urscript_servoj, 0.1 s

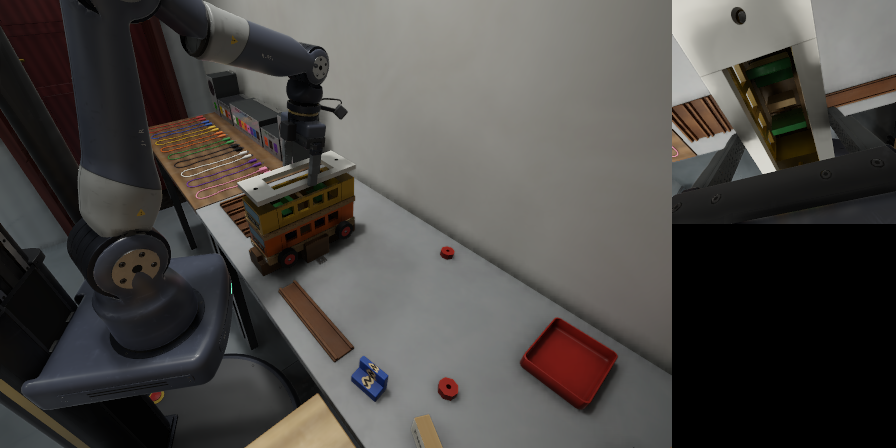R joints -39 24 87 2 79 11, 355 249 227, -16 -9 -98, 46 -89 0, 99. Torso joints 457. Base. Camera 337 -426 594, 12 78 -62, 99 -16 -2
servoj([-0.6825, 0.4217, 1.5166, 0.0332, 1.3808, 0.1933])
rq_move(25)
set_torso([0.457])
set_base([0.000, 0.000, 0.0000])

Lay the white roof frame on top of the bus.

servoj([-0.6826, 0.4300, 1.5236, 0.0334, 1.3662, 0.1930])
rq_move(47)
